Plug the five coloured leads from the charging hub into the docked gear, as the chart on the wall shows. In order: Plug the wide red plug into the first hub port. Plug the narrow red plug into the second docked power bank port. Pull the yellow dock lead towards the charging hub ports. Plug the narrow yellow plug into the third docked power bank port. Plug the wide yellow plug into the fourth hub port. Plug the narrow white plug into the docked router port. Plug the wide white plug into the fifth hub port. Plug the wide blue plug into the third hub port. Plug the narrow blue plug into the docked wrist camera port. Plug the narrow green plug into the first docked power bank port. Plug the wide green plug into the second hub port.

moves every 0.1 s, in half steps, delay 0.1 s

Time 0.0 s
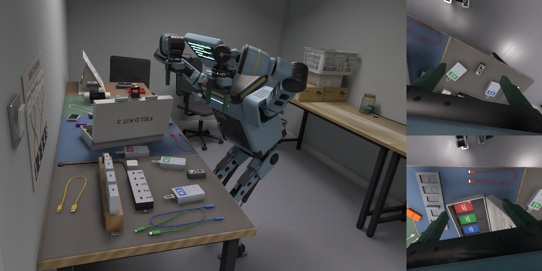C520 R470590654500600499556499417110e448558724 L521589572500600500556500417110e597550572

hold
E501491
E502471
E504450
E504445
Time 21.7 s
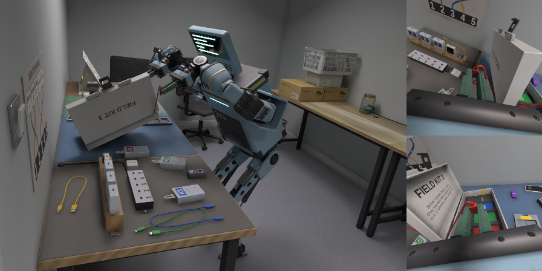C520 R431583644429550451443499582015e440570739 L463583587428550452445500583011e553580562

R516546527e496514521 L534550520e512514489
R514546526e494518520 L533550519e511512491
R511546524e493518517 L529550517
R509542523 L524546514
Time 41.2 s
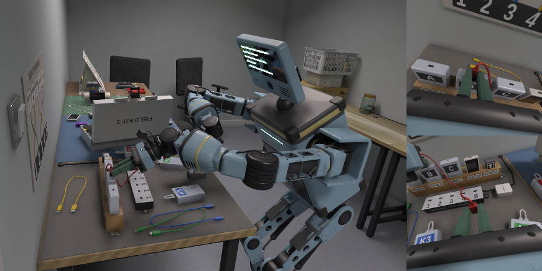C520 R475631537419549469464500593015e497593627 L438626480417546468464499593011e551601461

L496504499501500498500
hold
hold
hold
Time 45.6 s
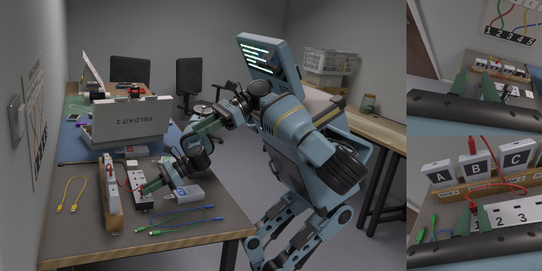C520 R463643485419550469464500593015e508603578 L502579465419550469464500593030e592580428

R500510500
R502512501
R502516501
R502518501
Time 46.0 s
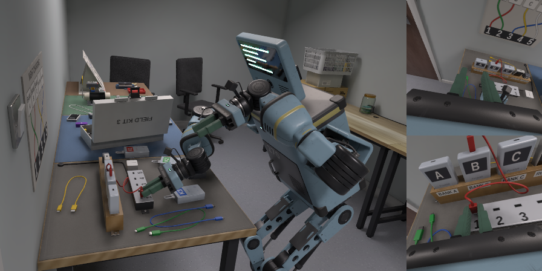C520 R463644485419549468464500593015e508605578 L502579465419550469464500593030e592580428

R500522500
R500528500
R500532500
R500536500
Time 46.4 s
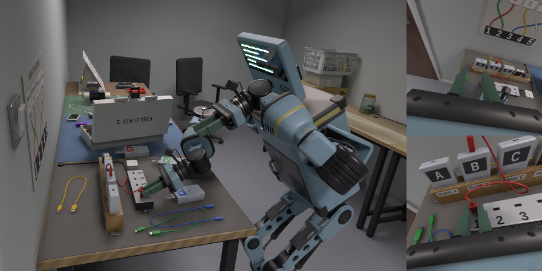C520 R463645485418547468464500593015e508605578 L502579465419550469464500593030e592580428

R500534500
R500534500
R500540500
R500544500
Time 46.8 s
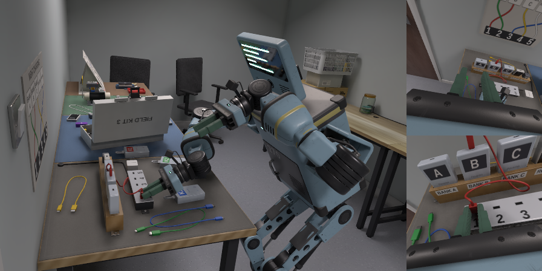C520 R463646485417546468464501593015e508607578 L502579466419550469464500593030e592580428

R500548500
R496500499500500500500
hold
hold
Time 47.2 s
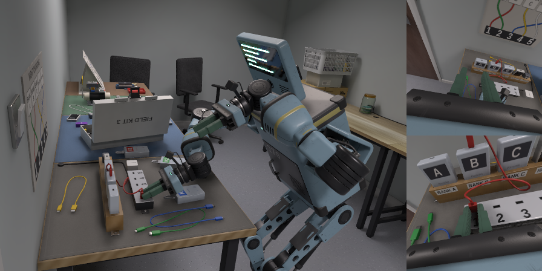C520 R463646485417546468464501593015e508607578 L502579465419550469464500593030e592580428

hold
hold
hold
R498502499500500500500
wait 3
R498502499500500500515
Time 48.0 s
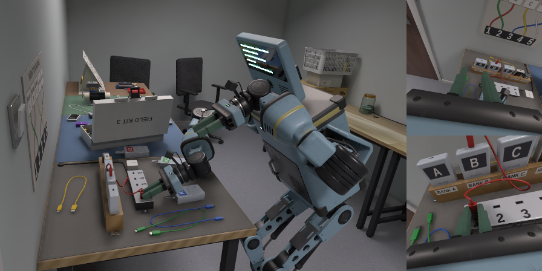C520 R463646485417546468464501593015e508607578 L502579465419550469464500593030e592580428

hold
hold
hold
R509494503
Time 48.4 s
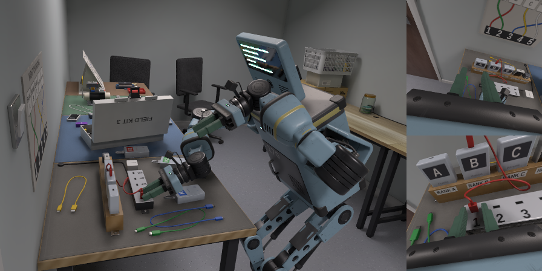C520 R463646485417546468464501593030e508607578 L502579465419550469464500593030e592580428

R541476515e493460508
R570458525e490446516
R584452533e491452518
R586452533
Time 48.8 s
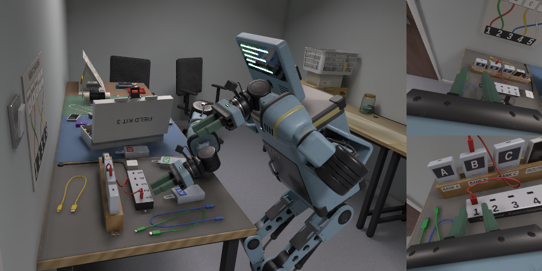C520 R473640489417546468464501593030e507600580 L502579465419550469464500593030e592580428

R584452533
R575448534 L503502499
R549434541503500497500 L511502500
R522420551504500495500 L519504500
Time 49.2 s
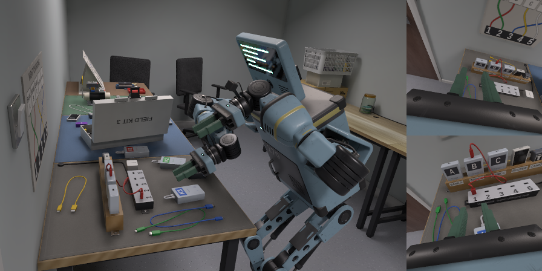C520 R490629496418546467463500593030e505593583 L502579465419550469464500593030e593580428

R499418561504502495500 L518504502
R487420565504502495500e487452565 L515502501
R480422567502500494500e491450571 L513502500500502500500
R477422568501500496500 L513502498
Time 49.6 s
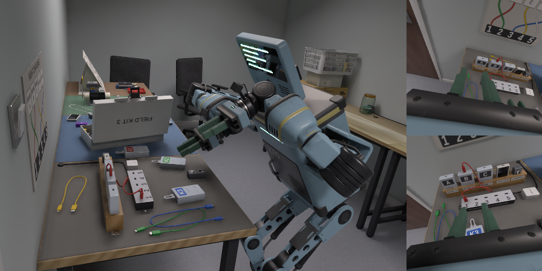C520 R490612510419550469464499593030e503583595 L506580465419550469464500593030e595581426

R477424568 L513502500
R476424566501502498500 L512502502
R476424568 L513502500
R478424567 L511502498
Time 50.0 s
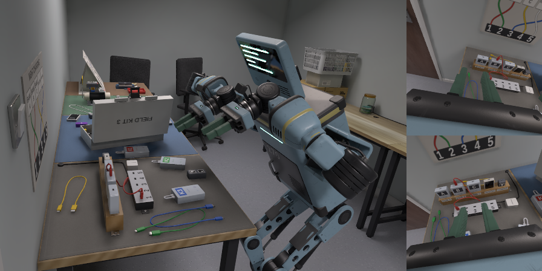C520 R484595525420551469464500593030e502575611 L509581465419550470465500594030e597581426

R478424567 L511502500
R478422567499502502500e515470565 L513504500
R480422567 L513502500
R483424564499502502500e511488551 L513502500500502500500
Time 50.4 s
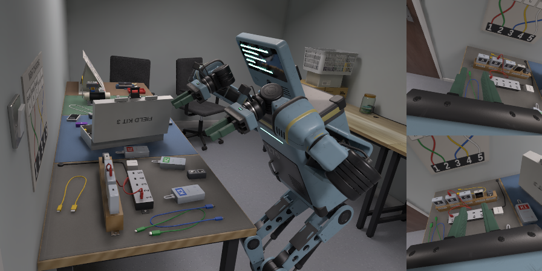C520 R480578539419551470465499594030e504569626 L512581465419550470465500594030e599582425

R487436555 L511502500
R488452540 L507502498
R494474521
R498492506
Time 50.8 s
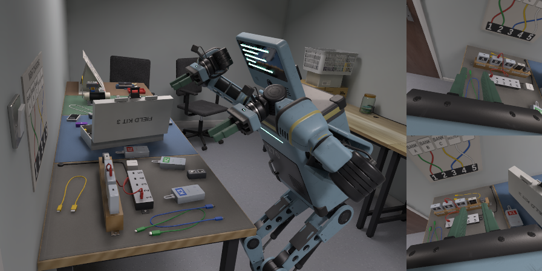C520 R477565550419550470465500594030e506567636 L514581465419550470466500594030e601582424

hold
hold
R500502500
hold
B503499506
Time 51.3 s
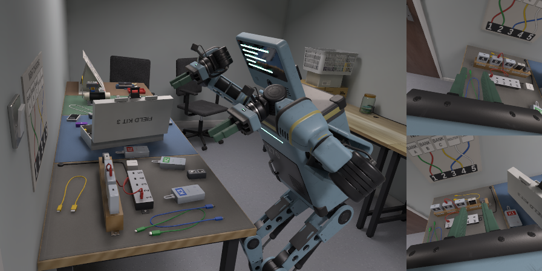C520 R477565550419550470465499594030e506566636 L514581465419550470466500594030e601582424

B509498519
L498502499 B517498534
B524497549
B529496560
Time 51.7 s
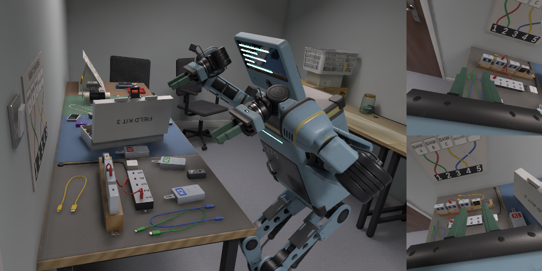C520 R475565542420550466460500592030e499566629 L516581459420550466461500592030e605582422

B532496565
B532496566
B531496564
B528496558
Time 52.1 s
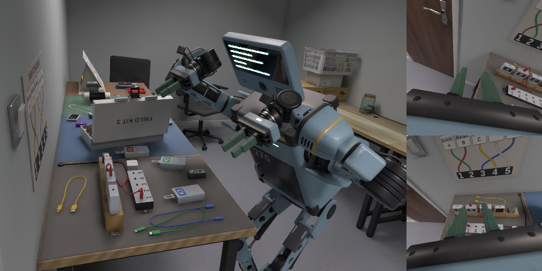C520 R469565511428550451444499583030e476566601 L525581437428550451444500583030e620582419

B522497546
B515498532
B507499516
hold
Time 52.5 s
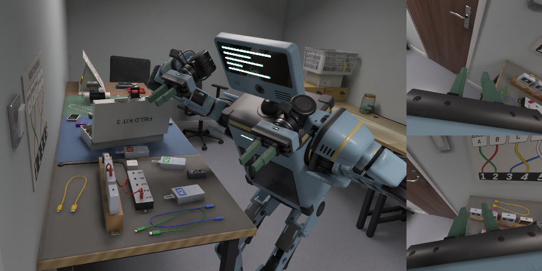C520 R468565486436550442432499573030e463566577 L535582422436550442433500574030e632582418

hold
hold
hold
hold
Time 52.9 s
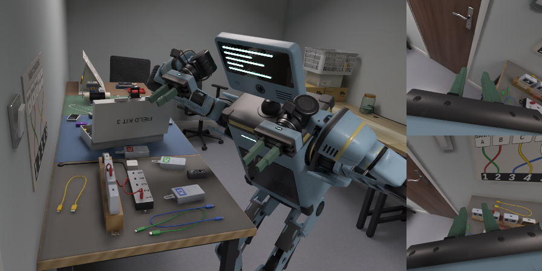C520 R469565486437550441432499573030e463566576 L536581422437550441432500573030e633582418

hold
hold
R478526512501502496500e489526515 Le496508502
R453550524504504490500
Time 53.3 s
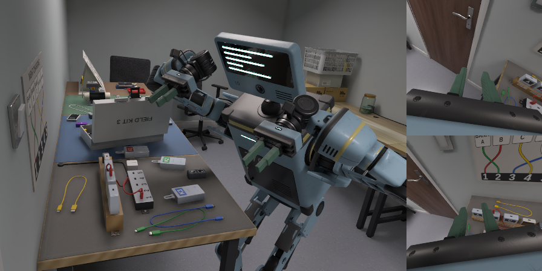C520 R469565486437550441432500573030e463566576 L536581422437550441432500573030e633582418

R443556526506506479500
R450546525507510471500 L500496500
R454546520510512468500
R455544519513512468500
